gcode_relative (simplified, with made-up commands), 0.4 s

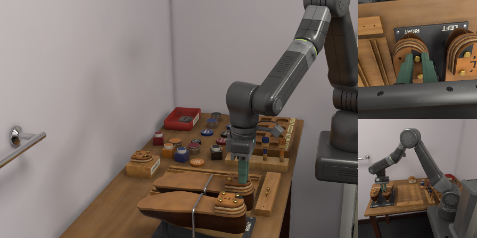R 343 483 172, 0 0 -100, 0 100 0, 13. Base. Camera 128 1652 783, 30 -89 -35, -95 -30 -4

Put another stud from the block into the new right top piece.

G91 G1 X-0.4 Y-1.7 Z13.0 A0.0 B0.0 C0.0 S24.4
